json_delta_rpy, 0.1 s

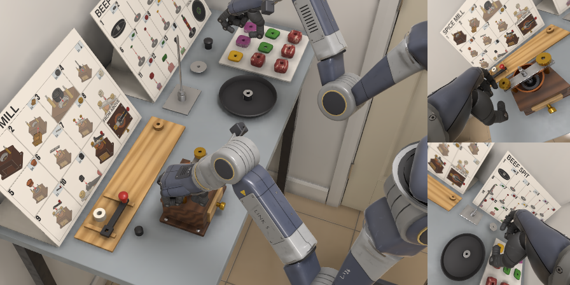R 552 -298 212, 0 0 -100, 100 0 0, 22, tips 16 21 106, 17 73 108, 6 44 74, -10 40 66, -21 39 59. L 508 157 137, 1 0 -100, -100 -1 -1, 18, tips 17 -24 107, 17 -70 108, 6 -43 74, -10 -40 65, -21 -39 59. Base. Camera 193 744 1127, 25 -59 -77, -93 -38 -1

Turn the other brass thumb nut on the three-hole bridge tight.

{"right": {"grip": 0.24}}
